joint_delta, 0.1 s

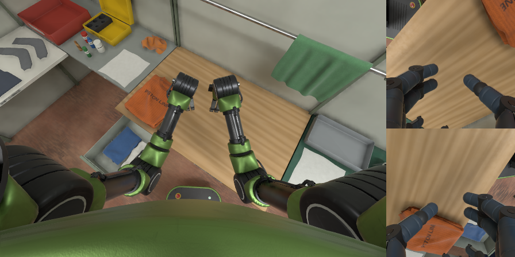R joints -19 7 110 -11 -79 -157, 540 -76 1120, 1 9 -100, -100 7 0, 34, tips 0 -26 146, 12 25 147, -12 25 147. L joints -24 10 107 -19 -81 -146, 542 44 1118, 2 -8 -100, 98 20 0, 35, tips 0 27 146, 12 -25 147, -12 -25 147. Torso joints 842. Base. Head 3 66. Camera 94 2 1824, 40 2 -91, 5 -100 0

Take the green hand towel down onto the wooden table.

R499500501499500500501t500499500i500500500m500500500 L500499501500500500501t500500500i500500500m500500500 B493495429
